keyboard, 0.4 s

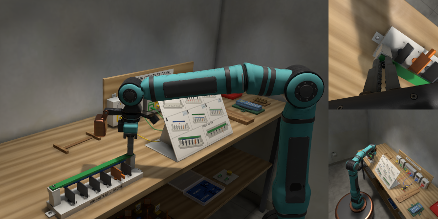R -88 556 1008, 0 100 0, 6 0 -100, 8. Base. Camera 649, 2 36 93, 100 -6 0

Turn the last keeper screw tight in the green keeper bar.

> r1 e46 x8
